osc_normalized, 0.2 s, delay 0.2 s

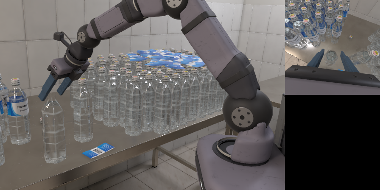R 634 -286 259, 57 -28 -77, -45 -89 0, 70. Camera 263 613 562, 6 -95 -31, -100 -7 4

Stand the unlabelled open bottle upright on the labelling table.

[-0.046, 0.022, 0.062, 0.000, 0.000, 0.000, -0.10]
